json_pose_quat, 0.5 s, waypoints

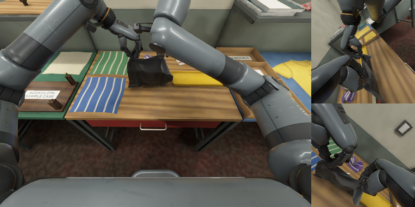R 577 -21 1012, 3 0 -100, 100 1 3, 0, tips 17 43 121, 24 56 124, 6 56 123, -13 52 121. L 571 96 1011, 1 0 -100, -24 97 0, 0, tips 17 -43 122, 24 -57 125, 6 -56 124, -13 -52 121. Base. Head 0 55. Camera 122 0 1305, 57 0 -82, 0 -100 0
{"right": {"position": [0.577, -0.021, 1.012], "rotation": [0.011, 0.703, 0.711, 0.013], "gripper": 0.000, "thumb": [0.017, 0.043, 0.121], "index": [0.024, 0.056, 0.124], "middle": [0.006, 0.056, 0.123], "ring": [-0.013, 0.052, 0.121]}, "left": {"position": [0.571, 0.096, 1.011], "rotation": [0.003, -0.119, 0.993, -0.001], "gripper": 0.000, "thumb": [0.017, -0.043, 0.122], "index": [0.024, -0.057, 0.125], "middle": [0.006, -0.056, 0.124], "ring": [-0.013, -0.052, 0.121]}, "base": [0.000, 0.000, 0.000], "head": [-0.001, 0.959]}

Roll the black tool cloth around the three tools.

{"right": {"position": [0.578, -0.021, 1.035], "rotation": [0.022, 0.703, 0.710, 0.025], "thumb": [0.018, 0.049, 0.119], "index": [0.024, 0.051, 0.122], "middle": [0.006, 0.055, 0.123]}, "left": {"position": [0.573, 0.096, 1.034], "thumb": [0.019, -0.055, 0.117], "index": [0.023, -0.045, 0.121], "middle": [0.006, -0.052, 0.122], "ring": [-0.013, -0.051, 0.121]}}
